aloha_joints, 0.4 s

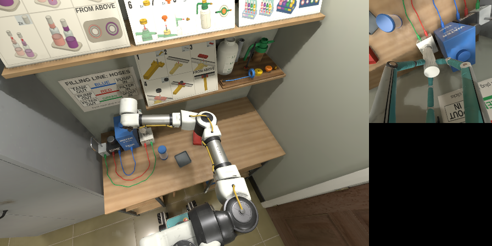R joints 84 11 -84 88 67 -91 42, 667 75 1128, 30 -1 -95, 80 55 24, 34, tips 0 -23 198, 20 11 199, -21 13 199. Torso joints 506. Camera 44 -24 2018, 51 -17 -84, -31 -95 0
[1.473, 0.189, -1.464, 1.538, 1.171, -1.592, 0.740, 0.20, 0.000, -0.023, 0.198, 0.020, 0.011, 0.199, -0.021, 0.013, 0.199, 0.506]

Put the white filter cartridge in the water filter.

[1.410, 0.148, -1.504, 1.378, 1.111, -1.488, 0.649, 0.11, 0.000, -0.010, 0.194, -0.002, 0.000, 0.191, -0.001, 0.001, 0.192, 0.506]
